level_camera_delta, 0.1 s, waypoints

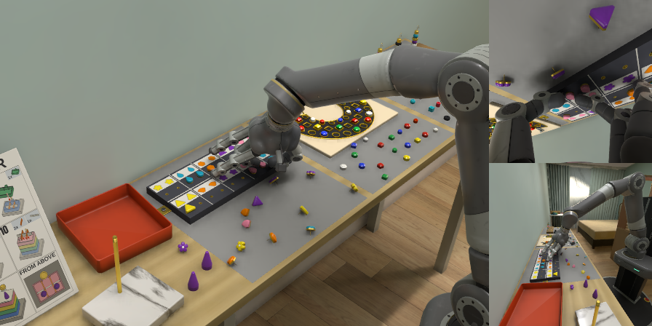R 85 909 1237, -13 92 38, -99 -8 -12, 16, tips 0 -21 158, 30 113 166, 0 18 161, -30 113 166. Base. Camera 939, 3 59 81, 100 -5 0

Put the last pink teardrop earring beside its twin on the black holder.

R504474499499499500501t500500500i500505497m500500500r500505497 B500500500
